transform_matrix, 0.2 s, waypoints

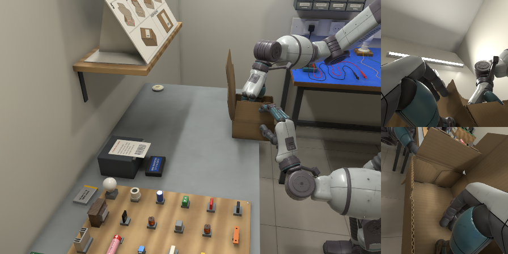R 569 -73 822, 0 1 -100, 51 86 1, 28, tips 21 36 152, 30 83 154, 6 86 154. L 529 96 898, 56 -82 -9, 1 11 -99, 44, tips 21 -28 152, 29 -91 154, 6 -94 154. Base. Camera 626 1035 1467, 14 -82 -55, -99 -17 -1
right matrix: -0.860 0.510 -0.003 0.569 0.509 0.860 0.010 -0.073 0.008 0.007 -1.000 0.822; gripper: 0.028; thumb: 0.021 0.036 0.152; index: 0.030 0.083 0.154; middle: 0.006 0.086 0.154
left matrix: -0.829 0.011 0.559 0.529 -0.555 0.114 -0.824 0.096 -0.073 -0.993 -0.088 0.898; gripper: 0.044; thumb: 0.021 -0.028 0.152; index: 0.029 -0.091 0.154; middle: 0.006 -0.094 0.154
base: 0.000 0.000 0.000

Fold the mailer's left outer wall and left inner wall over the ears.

right matrix: -0.861 0.508 -0.008 0.568 0.508 0.861 -0.003 -0.076 0.005 -0.006 -1.000 0.809; gripper: 0.035; thumb: 0.021 0.031 0.154; index: 0.030 0.086 0.155; middle: 0.006 0.085 0.154
left matrix: -0.844 0.001 0.536 0.530 -0.515 0.275 -0.812 0.087 -0.148 -0.961 -0.232 0.898; gripper: 0.054; thumb: 0.021 -0.019 0.153; index: 0.030 -0.096 0.155; middle: 0.006 -0.095 0.154
